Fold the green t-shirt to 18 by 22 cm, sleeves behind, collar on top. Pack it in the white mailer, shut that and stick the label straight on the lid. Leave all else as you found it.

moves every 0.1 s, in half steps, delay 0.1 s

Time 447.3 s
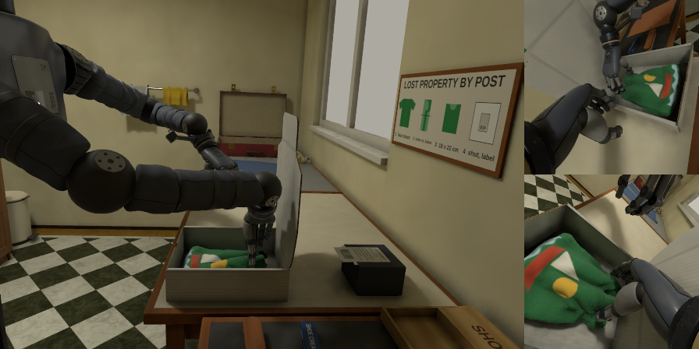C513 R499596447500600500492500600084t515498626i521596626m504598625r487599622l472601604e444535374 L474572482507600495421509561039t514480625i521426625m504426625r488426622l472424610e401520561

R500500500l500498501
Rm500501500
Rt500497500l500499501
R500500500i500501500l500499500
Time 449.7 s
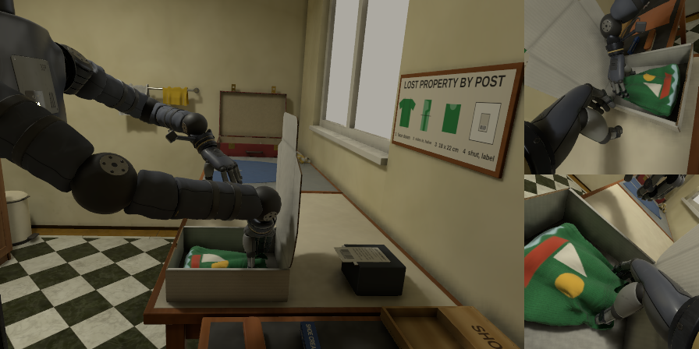C513 R499605447499600499493501600089t515495625i521599625m504598625r487599622l472599605e443537379 L474571482507600495421509561039t514480625i521426625m504426625r488426622l472424610e401520561

R499512498
R499514498497500499500t500501499i500499500
R500500500498500501500
R500500500498500501500m500501501
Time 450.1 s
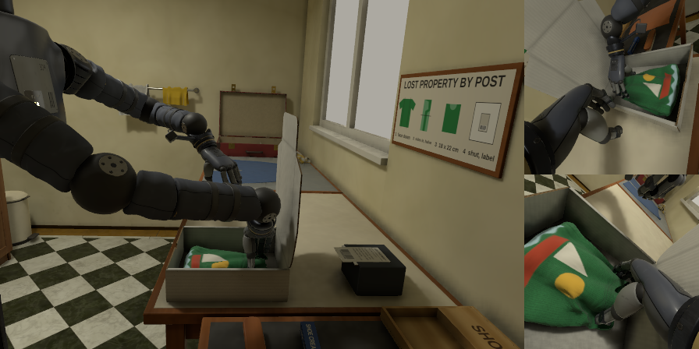C513 R499605447500600500493500600088t515495624i521598625m504598625r487599622l472599605e443537379 L474571482507600495421509561039t514480625i521426625m504426625r488426622l472424610e401520561

hold
R500502500
Rm499502500
Rt500500501
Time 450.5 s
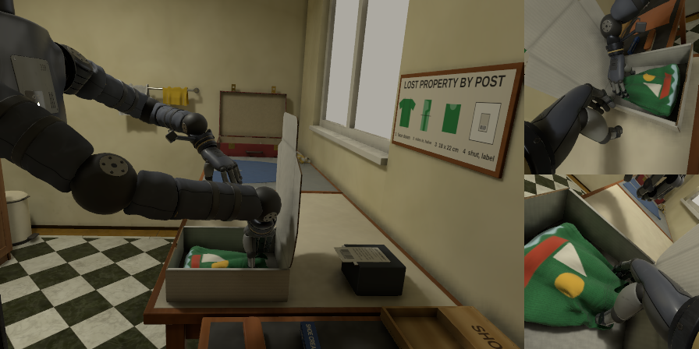C513 R499605447500600500493500600088t515495624i521598625m504598625r487599622l472599605e443537379 L474571482507600495421509561039t514480625i521426625m504426625r488426622l472424610e401520561

R499504498
R499506498
R499508498
hold
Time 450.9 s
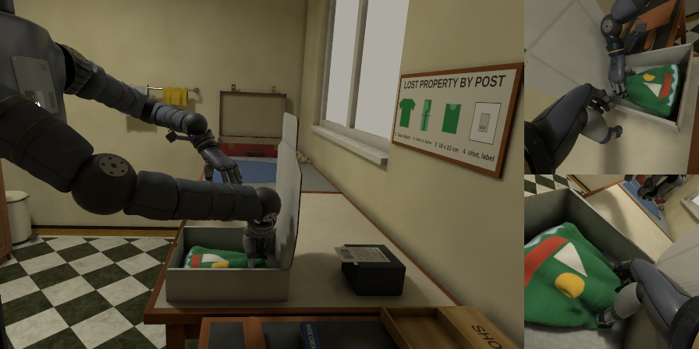C513 R499605447500600500493500600088t515495625i521598625m504599625r487599622l472599605e443537379 L474571482507600495421509561039t514480625i521426625m504426625r488426622l472424610e401520561

hold
Ri499500501
Rt500498500i499502501m500503501r500502500l500501499
Rm500504500
Rt500496499i500504499m500506500r500503500l500503499
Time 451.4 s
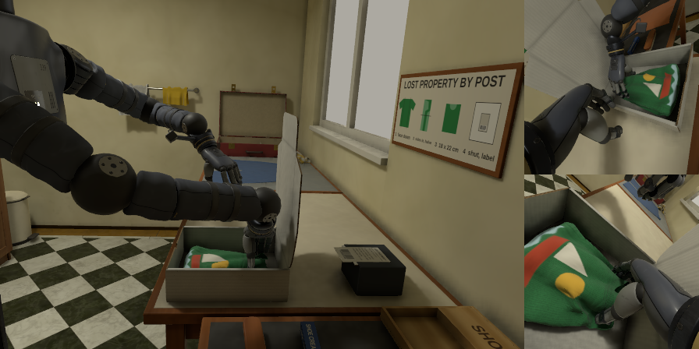C513 R499605447500600500493500600089t515495625i521599626m504599625r487599622l472599605e443537379 L474571482507600495421509561039t514480625i521426625m504426625r488426622l472424610e401520561

Rt500496499
Rt501495498i500505498m500507500r500504500l500503499
Rt501496499r500503500
Rt500499500i500503499
